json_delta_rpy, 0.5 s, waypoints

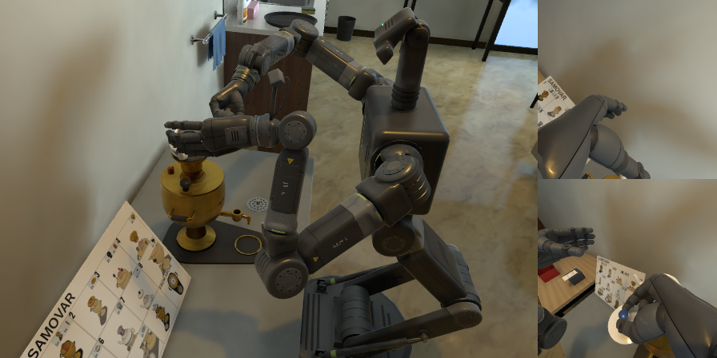R 445 101 417, -31 69 -65, 91 42 0, 6, tips 15 32 124, 15 60 126, 7 45 64, -10 41 58, -22 41 52. L 491 243 515, 73 -64 -24, -66 -75 -1, 96, tips 15 12 123, 21 -106 124, 4 -106 125, -13 -107 122, -28 -104 102. Base. Camera 274 960 921, 6 -80 -60, -99 -12 6

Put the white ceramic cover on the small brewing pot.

{"right": {"position": {"x": 96.2, "y": -8.4, "z": 37.7}, "rotation": {"roll": 0.3, "pitch": 0.2, "yaw": 4.6}, "grip": 0.00, "thumb": {"thumb_x": 0.6, "thumb_y": 7.2, "thumb_z": -1.8}, "index": {"index_x": 1.0, "index_y": -7.9, "index_z": -2.2}, "middle": {"middle_x": -0.1, "middle_y": -0.6, "middle_z": 0.5}, "ring": {"ring_x": -0.2, "ring_y": 0.2, "ring_z": -0.1}, "little": {"little_x": 0.9, "little_y": -1.6, "little_z": 1.5}}, "left": {"position": {"x": 0.2, "y": -0.5, "z": 0.1}, "rotation": {"roll": 0.0, "pitch": 0.1, "yaw": 0.3}}, "base": {"forward": 0.3, "left": -0.1, "turn_left": 0.0}}
